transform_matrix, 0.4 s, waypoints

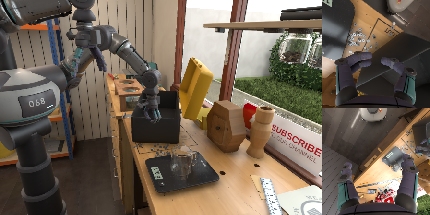R 325 23 357, 0 0 -100, 0 100 0, 83, tips 0 -50 96, 8 49 97, -8 49 97. L 375 260 125, 0 0 -100, -94 34 0, 13, tips 0 13 84, 8 -12 85, -8 -12 85. Camera 722 -346 462, -42 83 -37, 89 46 3
right matrix: -1.000 -0.002 -0.001 0.325 -0.002 1.000 0.000 0.023 0.001 0.000 -1.000 0.357; gripper: 0.083; thumb: 0.000 -0.050 0.096; index: 0.008 0.049 0.097; middle: -0.008 0.049 0.097
left matrix: -0.341 -0.940 -0.003 0.375 -0.940 0.341 0.002 0.260 -0.001 0.003 -1.000 0.125; gripper: 0.013; thumb: 0.000 0.013 0.084; index: 0.008 -0.012 0.085; middle: -0.008 -0.012 0.085

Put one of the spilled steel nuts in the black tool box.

right matrix: -1.000 -0.002 -0.001 0.324 -0.002 1.000 0.001 0.023 0.001 0.001 -1.000 0.357
left matrix: -0.221 -0.975 0.002 0.382 -0.975 0.221 -0.003 0.250 0.002 -0.002 -1.000 0.037; thumb: 0.000 0.012 0.085
